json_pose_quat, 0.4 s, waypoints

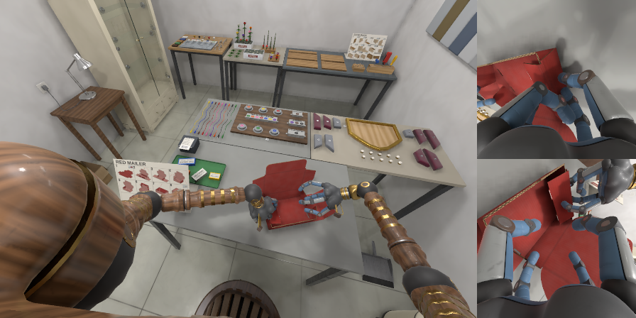R 670 -132 139, -18 81 -56, 67 52 54, 89, tips 0 -55 179, 54 0 179, 0 54 179, -63 -9 179. L 545 36 63, 17 -28 -95, -85 45 -28, 51, tips 0 18 179, -26 0 113, 4 -53 177, -29 -2 178. Base. Camera 110 27 1029, 60 23 -77, 36 -93 0
{"right": {"position": [0.670, -0.132, 0.139], "rotation": [0.243, -0.282, -0.836, -0.403], "gripper": 0.089, "thumb": [0.000, -0.055, 0.179], "index": [0.054, 0.000, 0.179], "middle": [0.000, 0.054, 0.179], "ring": [-0.063, -0.009, 0.179]}, "left": {"position": [0.545, 0.036, 0.063], "rotation": [0.001, -0.497, 0.852, -0.165], "gripper": 0.051, "thumb": [0.000, 0.018, 0.179], "index": [-0.026, 0.000, 0.113], "middle": [0.004, -0.053, 0.177], "ring": [-0.029, -0.002, 0.178]}, "base": [0.000, 0.000, 0.000]}

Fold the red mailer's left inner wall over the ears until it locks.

{"right": {"position": [0.695, -0.116, 0.134], "rotation": [0.254, -0.284, -0.837, -0.392], "gripper": 0.090, "ring": [-0.055, 0.000, 0.179]}, "left": {"position": [0.545, 0.037, 0.062], "rotation": [0.000, -0.497, 0.852, -0.164], "gripper": 0.050, "thumb": [0.000, 0.018, 0.180], "middle": [0.003, -0.052, 0.177], "ring": [-0.028, 0.000, 0.179]}}
